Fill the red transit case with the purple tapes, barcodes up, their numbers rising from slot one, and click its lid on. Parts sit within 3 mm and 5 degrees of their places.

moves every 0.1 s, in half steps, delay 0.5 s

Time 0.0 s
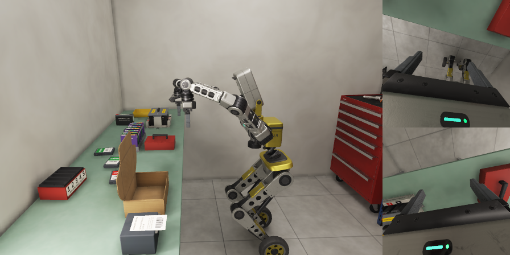C518 R476614701500600500504500400110e540581724 L494599586500600500497500600110e559573575

hold
R500496500 L500498500
R500490500e500490500 L500490500e500490500
R500480500e500478502 L500478500e500478500
R500468500e500466502 L500468500e500466498
R500460500e500460500 L500460500e500460500
R500452500e500458496 L500452500e498458504
R500448500e500458492 L500448500e496458508
R500454500e500460494 L500454500e498458504
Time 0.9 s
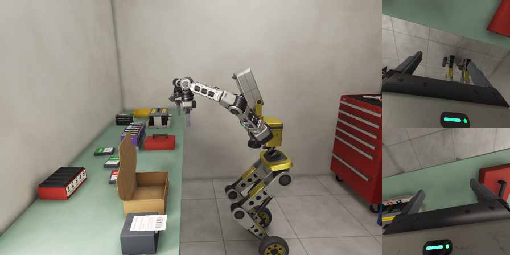C518 R476611701500600500504500400110e540579724 L494596586500600500497500600110e559570575

R500460500e500460498 L500460500e500460500
R500460500e500460500 L500460500e500460500
R500460500e500460502 L500462500e500460498
R500460500e500460500 L500460500e500460500
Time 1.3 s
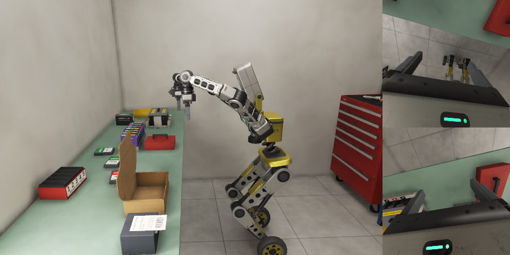C518 R476601701500600500503500400110e540570723 L494586586500600500497500600110e559561576

R500464500e500460502 L500462500e500460500
R500460500e500460500 L500460500e500460500
R500460500e500460500 L500462500e500460498
R500460500e500460500 L500460500e500460500
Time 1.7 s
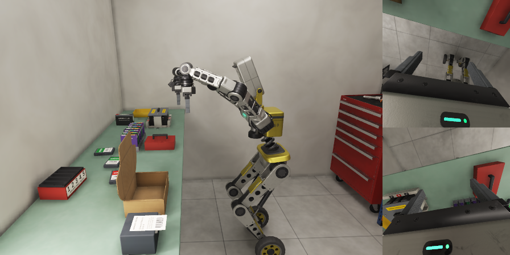C518 R476591701500600500504500400110e540561723 L494577586500600500497500600110e559552576

R498460500e500462500 L500460500e500460500
R498460500e500460500 L500460500e500460500
R500462500e500460500 L500460500e500460500
R500462500e500460502 L500462500e500460500
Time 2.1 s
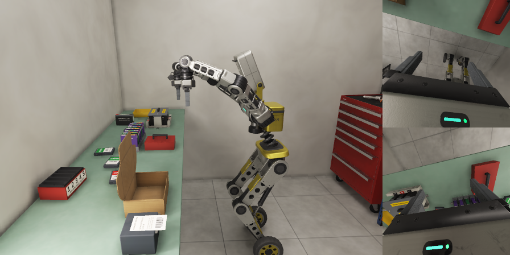C518 R476583701500600500503500400110e540552723 L494568586500600500497500600110e559543576

R500460500e500460500 L500460500e500460500
R500460500e500460502 L500460500e500460500
R500460500e500460502 L500462500e500460498
R500464500e500458504 L500464500e502460498
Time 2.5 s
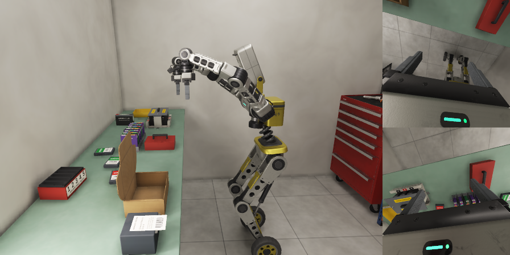C518 R476574701500600500503500400110e540543723 L494559586500600500497500600110e559534576

R500470500e502458508 L500468500e502460494
R500478500e502468508 L500478500e504468494
R500488500e500484504 L500490500e502484496
hold
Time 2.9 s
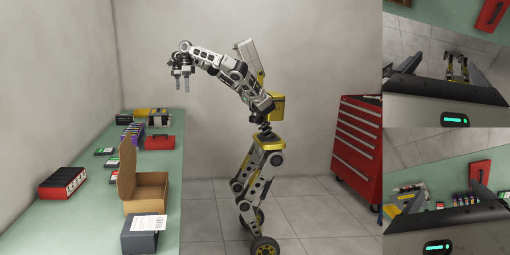C518 R476565701500600500503500400110e540534723 L494550586500600500497500600110e559526576

hold
hold
hold
B500500502
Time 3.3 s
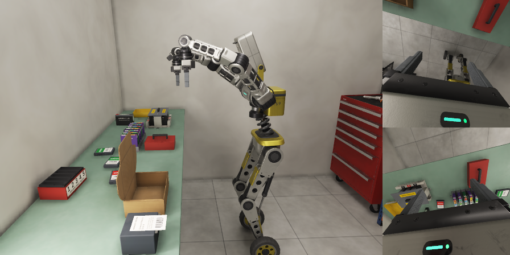C518 R476560701500600500504500400110e540528724 L494546586500600500497500600110e559519575

B501500507
B503500514
B505500521
B506500529
R500500498 L500500498 B507500535
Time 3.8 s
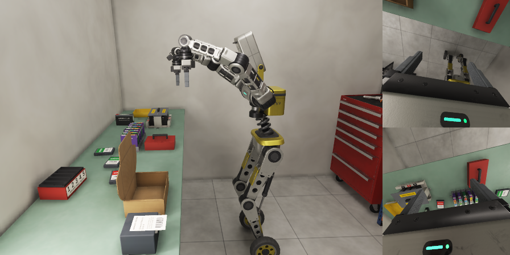C518 R476560701500600500504500400110e540528724 L494546586500600500496500600110e560519575

B508500541
B509501548
B511501554
R500500498 L502500498 B512501558
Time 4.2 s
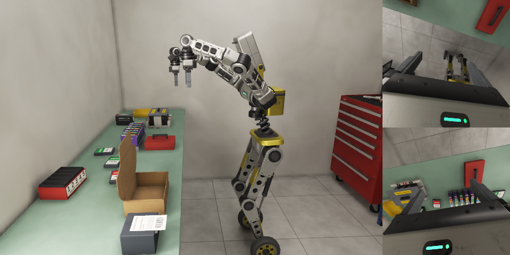C518 R471560692500600500510500400110e534528719 L497546579500600500490500600110e563519571

B513500563
B513501568
R500498498 B514501572
B515501575
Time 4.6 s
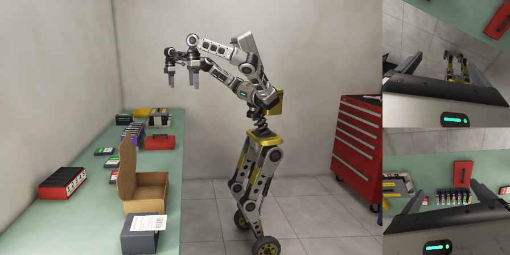C518 R464560671500600500524500403110e523528707 L506546562500600500476500597110e572519564

L500500498 B516501577
B516501580
B516501582
B516501583
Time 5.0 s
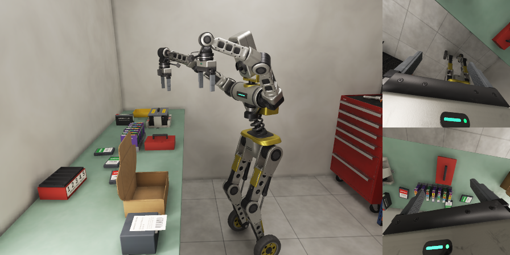C518 R459560639500600500543500410110e509528686 L523545541500600500457500590110e587519557

L502500500 B516502582
B517502582
B517501582
B516501580
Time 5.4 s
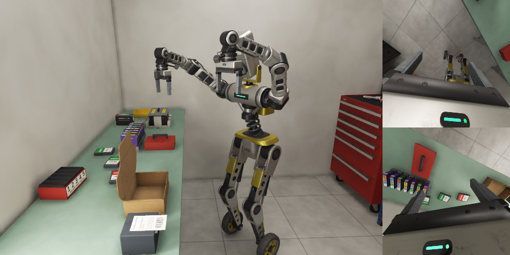C518 R462560601500600500564500423110e499528658 L547546521500600500436500577110e606519552

B515501578
B515501575
B514501572
B513501568
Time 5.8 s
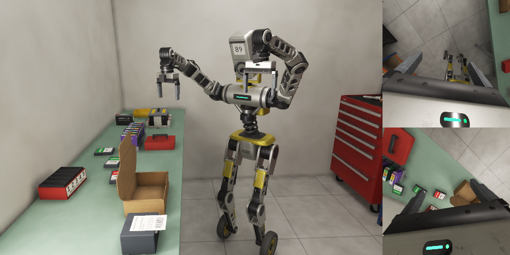C518 R475560563500600500581500442110e496528628 L577546507500600500419500558110e626519552

B513501564
R500500502 B512501560
L498500500 B511500554
B509500548
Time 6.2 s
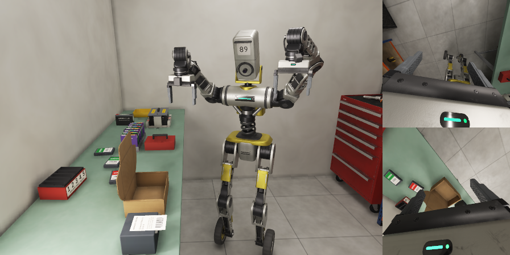C518 R494560532500600500593500462110e500528600 L607546502500600500407500538110e644519557

B508500542
B507500536
R498500500 B506500530
L498500498 B505500523
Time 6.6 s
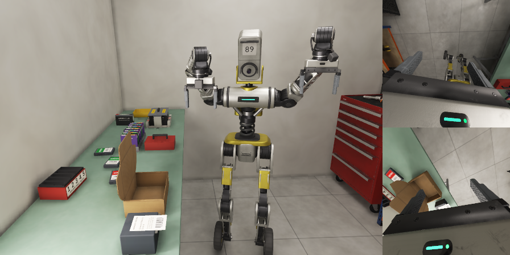C518 R515560512500600500598500480110e507528580 L631546503500600500402500520110e657519564

B503500515
R498500502 L498498500 B502500508
L498498500 B502500501
R498498500 L498500500 B507500492
